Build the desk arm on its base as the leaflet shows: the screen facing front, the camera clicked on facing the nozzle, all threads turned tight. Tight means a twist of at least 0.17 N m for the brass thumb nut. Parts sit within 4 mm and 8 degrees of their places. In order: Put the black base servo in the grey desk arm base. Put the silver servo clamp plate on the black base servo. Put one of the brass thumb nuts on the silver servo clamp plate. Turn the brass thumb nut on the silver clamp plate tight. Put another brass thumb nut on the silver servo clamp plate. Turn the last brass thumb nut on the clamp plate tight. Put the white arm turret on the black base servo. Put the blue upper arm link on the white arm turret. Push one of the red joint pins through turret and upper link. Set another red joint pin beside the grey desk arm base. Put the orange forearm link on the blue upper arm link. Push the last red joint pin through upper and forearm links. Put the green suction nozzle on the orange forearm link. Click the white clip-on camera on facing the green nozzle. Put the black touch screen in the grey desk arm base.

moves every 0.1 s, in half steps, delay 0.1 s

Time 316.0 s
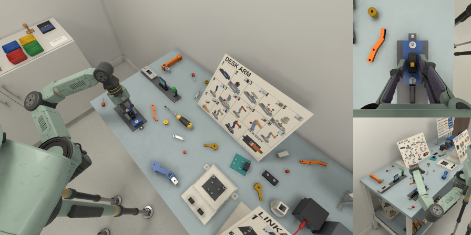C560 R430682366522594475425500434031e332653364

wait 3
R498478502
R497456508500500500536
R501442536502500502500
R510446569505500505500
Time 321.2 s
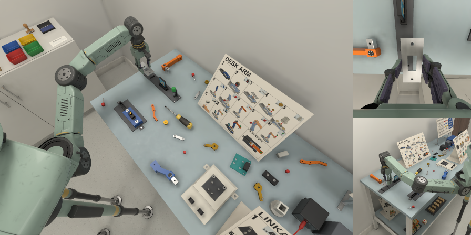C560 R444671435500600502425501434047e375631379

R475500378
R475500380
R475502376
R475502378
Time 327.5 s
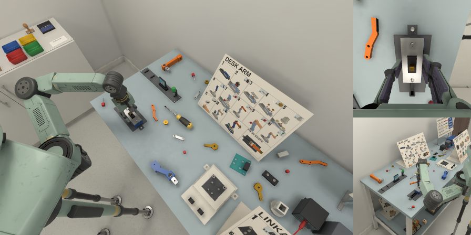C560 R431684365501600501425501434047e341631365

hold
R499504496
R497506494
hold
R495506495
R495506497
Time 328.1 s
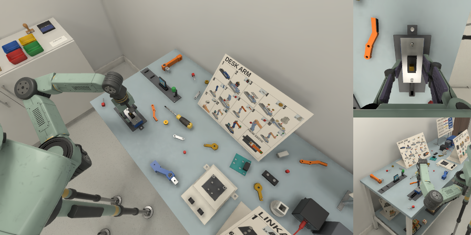C560 R431684364501600501425501434047e340631365

R496506499
R496506501
R496506503
hold
R497506505
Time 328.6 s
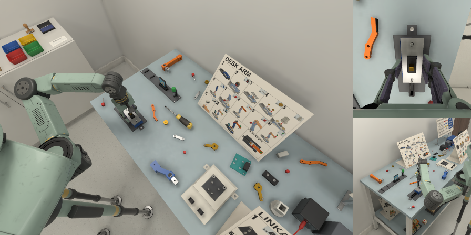C560 R431684365501600501425501434047e340631365

R499506504
R503506506
hold
R503506504
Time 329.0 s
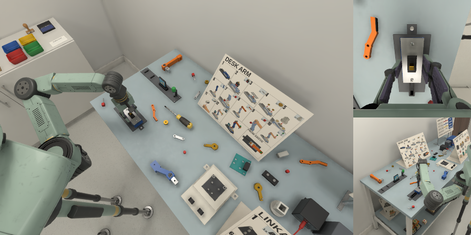C560 R431684365501600500425501434047e340632365

R505506503
R506506503
R506506501
R508506501
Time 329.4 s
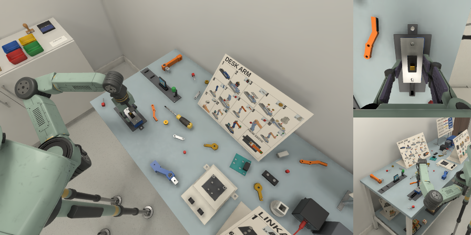C560 R431684365500600500425500434047e341631366

R510506499
R512504496
R508506497
R504506497
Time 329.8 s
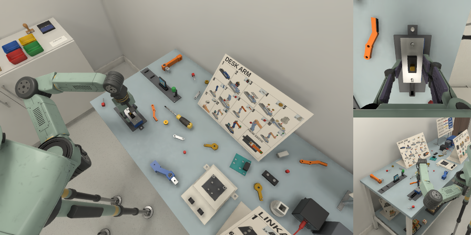C560 R431684365500600500425500434047e342631366

R500504498
R497504496
R496506499
R496506499498500500500
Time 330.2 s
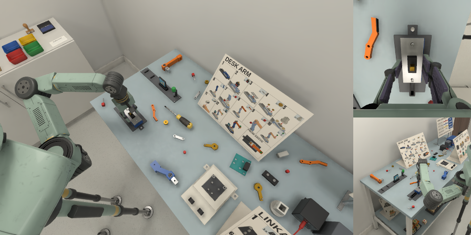C560 R431684365500600501425501434047e341631365

R496506501
hold
hold
R498506498
hold
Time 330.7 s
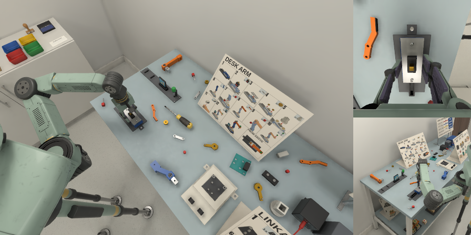C560 R431684365500600501425501434047e340631365

R497506496
R495506495
R493506495
R493506493
R491506491
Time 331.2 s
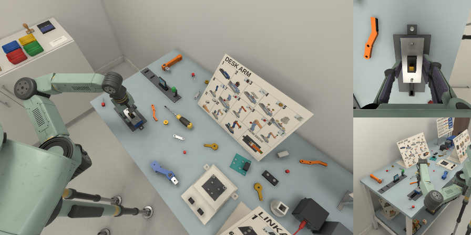C560 R431684365501600501425502434047e340631365

R500500500500500500500
hold
hold
hold
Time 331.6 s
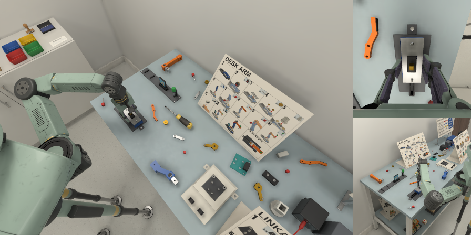C560 R431684365501600502425502434047e340632365

hold
R500500500500500500511
hold
hold
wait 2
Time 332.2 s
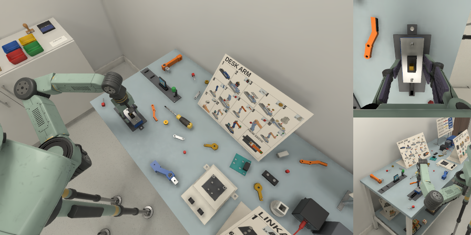C560 R431684365501600502425502434057e340631365

hold
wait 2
R498480498
R502458498500498500487
R520442495500484500500
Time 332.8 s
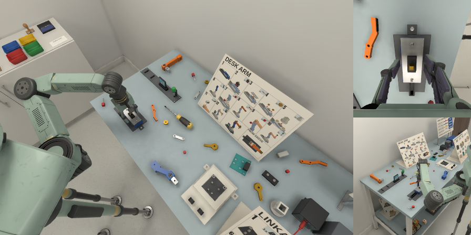C560 R431683364501600501425502434058e340631365

R541442492498466500500
R561460489498448500500e565454517
R575482488500436500500e579476531
R583496484500432500500e588496540
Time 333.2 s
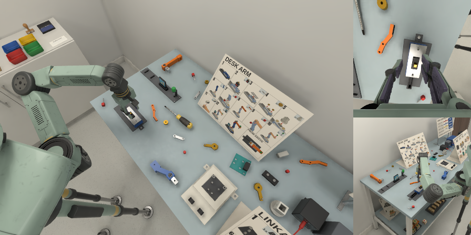C560 R438672363501600501441501419045e348622366

R585496484500430500500e592506540
R583496484500430500500e589500530
R583496484500428500500e588500524
R585496484500428498500e587496516
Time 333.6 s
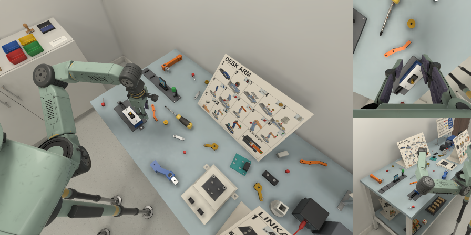C560 R455671360500600501486501401045e367621374

R579502485500432498500e583506513
R573520486500438498500e575518514
R561540488500448498500e560520512
R535548493500470498500
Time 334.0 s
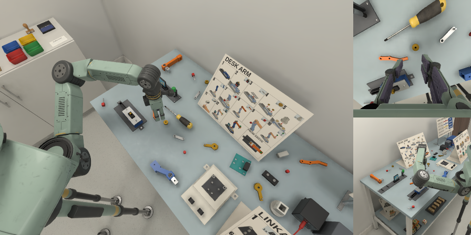C560 R471672357499600500534500406045e384622377

R516544498500486500500
R502526500
R500510500
R498500500500500498500
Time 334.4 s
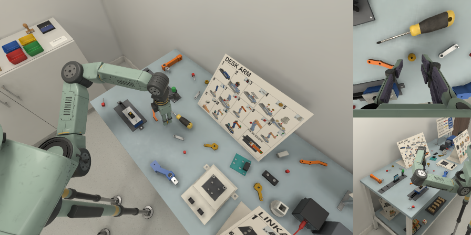C560 R476680356499600500547500412045e389625378

hold
R500502500
R500514500
R500526502
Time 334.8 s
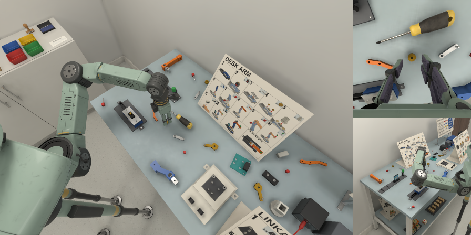C560 R476680357500600500547500412045e389625378

R498534502
R498536500
R500534500500500498500
R500528500
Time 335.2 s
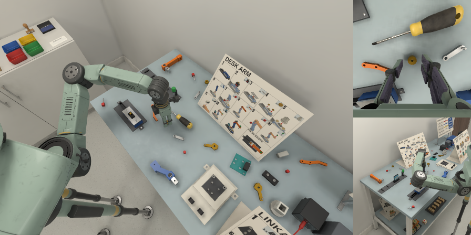C560 R476686357500600500547500412045e389628379

R500516500
hold
hold
hold
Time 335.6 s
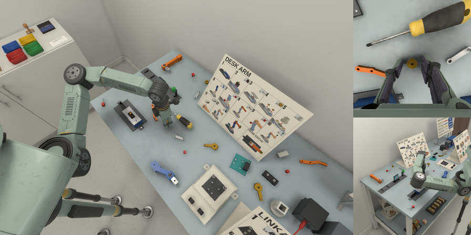C560 R476690357500600500547499412045e388630380

R500500500500500500460
R500500500500500500460
R500500500500500500460
R500500500500500500460
hold
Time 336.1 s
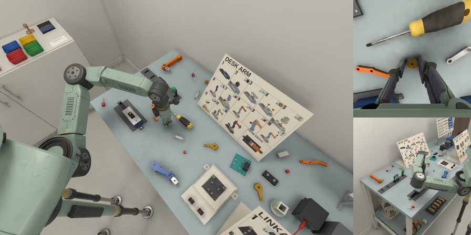C560 R476690357500600500547499412029e388630380

hold
hold
hold
R500488500
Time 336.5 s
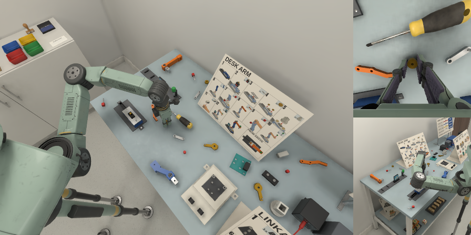C560 R476690357500600500547499412023e388630380

R500468500
R498440500500498500500
R496414501500494500500
R484418500500476500500e484464486
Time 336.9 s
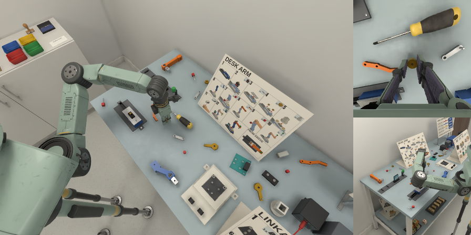C560 R476682357501600500548499412022e388627379

R466446501500452500500e471492496
R450476501498434502500e455502498
R446490501498428502500
R447494499500426502500e446492491
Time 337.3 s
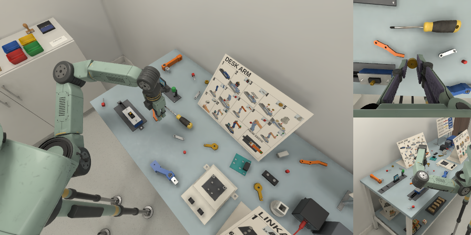C560 R468672357501600500575499434022e382623377

R449494499500428500500e451504495
R448496501498426500500e446498489
R448496501498428502500e445486481
R447494499500428502500e450502487
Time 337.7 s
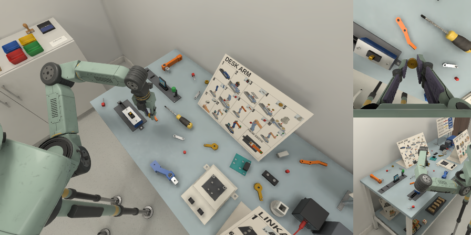C560 R458671357501600500598499481022e371622375

R447494499500428502500e450504487
R448496501498428502500e444490477
R450496501498428502500e446492477
R451500499500432500500e451512485
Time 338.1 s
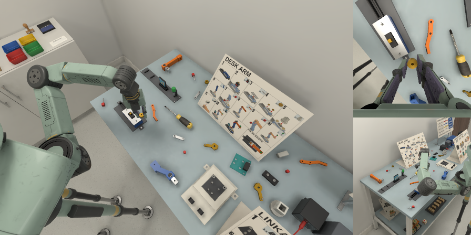C560 R447670357500600500595500531022e360621371

R456512500500438500500e453512484
R468526500500454502500
R482536500500476502500
R494532499500490500500
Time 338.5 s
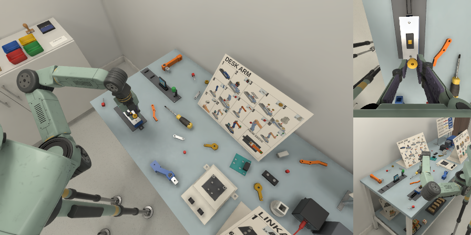C560 R439673356500600500576500565022e350622367

R498516500
hold
R500500500
hold
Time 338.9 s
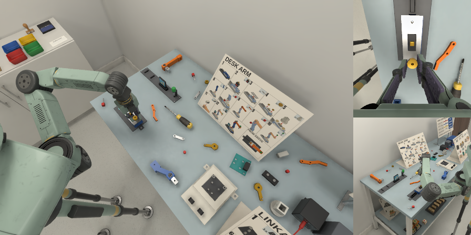C560 R439676356500600500575500567022e349623367

R500502500
R500506498500502500500
R500508498
R500510500
R500510500
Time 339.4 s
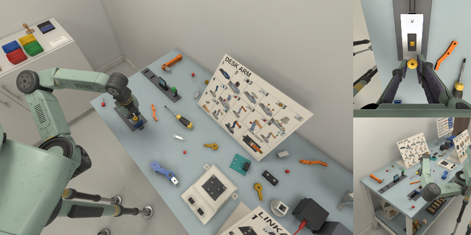C560 R439678356500600500575500566022e349623367

R500510500
R500508500
R500510500
R500510500
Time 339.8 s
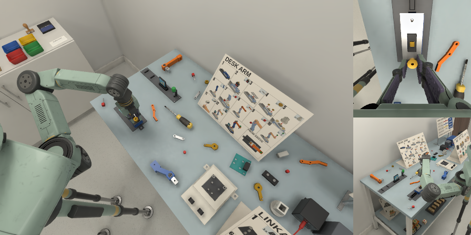C560 R438680356500600500575500566022e349624367

R500510502
R500512502
R500500502
hold
hold
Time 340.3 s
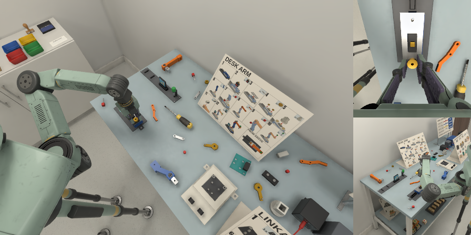C560 R438680356500600500575500566022e349624367

hold
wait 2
R500500502500546500500
R500500502500594500500
R500500502500616500500e516560528
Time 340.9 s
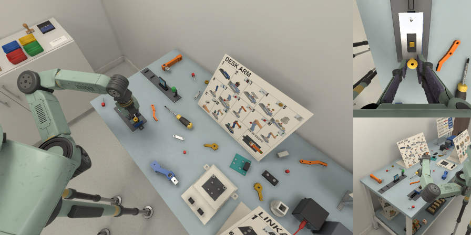C560 R438680356500600500582500557022e349626368

R502500502500616500500e513538518
R502500502500614500500e508522511
R502500500500616500500e502500502
R500500500500616500500e503508504
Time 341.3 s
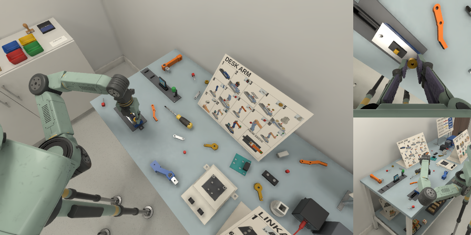C560 R438680356500600500598500478022e351634372

R500500500500618500500e500502500
R500500500500616500500e502504502
R500500500500616500500e500500500
R500500500500618500500e500494498
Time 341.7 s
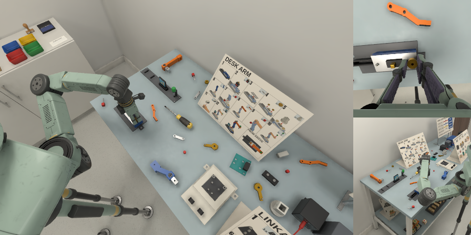C560 R438680356500600500551500414022e351635372

R500498500500616500500e500500500
R500498500498620500500e498494498
R500498500498618500500e500500500
R500498498500616500500e500494498
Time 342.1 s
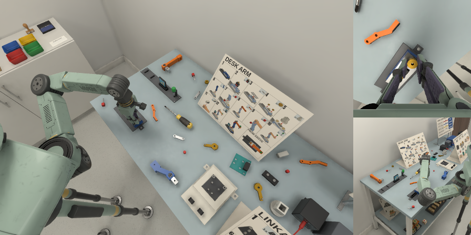C560 R439680356500600500470500405022e351634372

R500498500500618500500e498494498
R500498500500618500500e502502502
R498498500500616500500e500506502
R498498500500616500500e500508502
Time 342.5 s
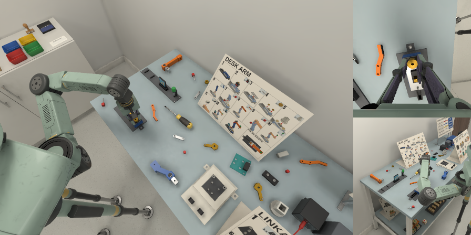C560 R439680356500600500409500458022e351634372

R498500500500612500500e495494497
R498500500500586500500e497492496
R498500500500560500500
R498500500500542500500
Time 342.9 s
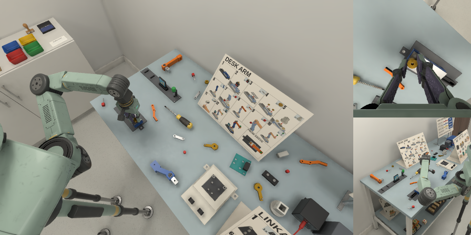C560 R439680356500600500405500531022e351634372

R498500500500540500500e500502500
R498500500500538500500e495484493
R498500502500544500500
R498500502500570500500e500498498
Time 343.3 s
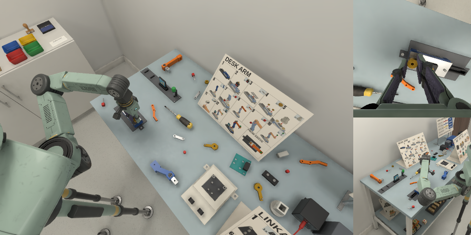C560 R439680356500600500418500557022e351634372

R498500502500596500500e502506502
R498500502500612500500
R498500502500612500510e512546516
R500500502500572500509
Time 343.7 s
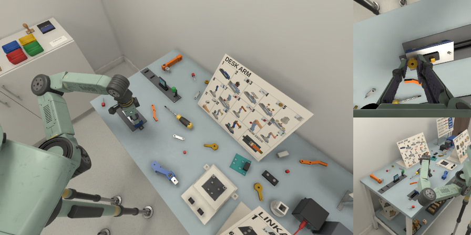C560 R439680356500600500466500594022e352637373

R500500502500530500500
hold
hold
hold
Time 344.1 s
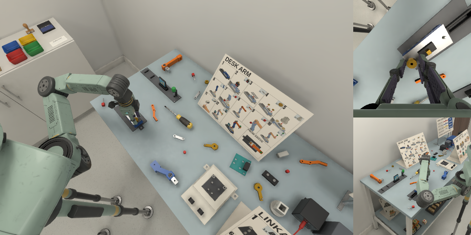C560 R439680356500600500498500600032e353641375

R500498500500492500500
R500498500500454500500
R500498500500410500500
R500500500500388500500e485444478
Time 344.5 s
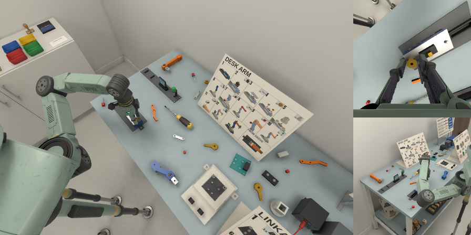C560 R439680356500600500477500597032e352639374

R500500500500382500500
R500500500500382500500
R500500500500382500500
R500500500500382500500e494470485
